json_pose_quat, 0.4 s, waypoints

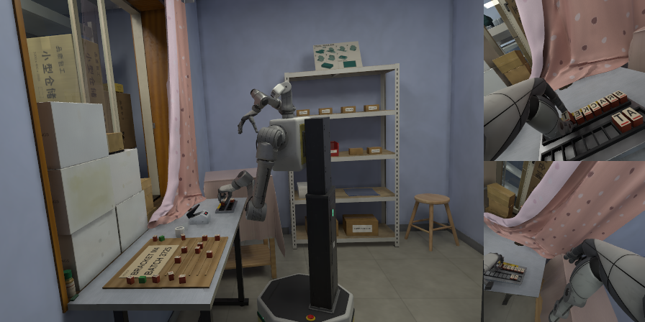R 407 -242 483, 0 0 -100, 100 0 0, 104, tips 9 -10 133, 25 112 135, 7 113 135, -11 113 131. L 510 -12 55, 31 -14 -94, -91 -33 -25, 7, tips 16 -34 134, 16 -68 135, 7 -48 68, -11 -47 60. Base. Camera -474 1725 598, 43 -89 -14, -90 -42 -7
{"right": {"position": [0.407, -0.242, 0.483], "rotation": [0.001, -0.707, -0.707, 0.001], "gripper": 0.104, "thumb": [0.009, -0.010, 0.133], "index": [0.025, 0.112, 0.135], "middle": [0.007, 0.113, 0.135], "ring": [-0.011, 0.113, 0.131]}, "left": {"position": [0.510, -0.012, 0.055], "rotation": [0.033, -0.798, 0.577, -0.172], "gripper": 0.007, "thumb": [0.016, -0.034, 0.134], "index": [0.016, -0.068, 0.135], "middle": [0.007, -0.048, 0.068], "ring": [-0.011, -0.047, 0.060]}, "base": [0.000, 0.000, 0.000]}

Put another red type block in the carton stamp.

{"right": {"position": [0.406, -0.242, 0.483]}, "left": {"position": [0.507, -0.011, 0.051], "rotation": [0.028, -0.800, 0.579, -0.156], "gripper": 0.000, "thumb": [0.015, -0.054, 0.127], "index": [0.020, -0.049, 0.128], "ring": [-0.011, -0.046, 0.060]}}
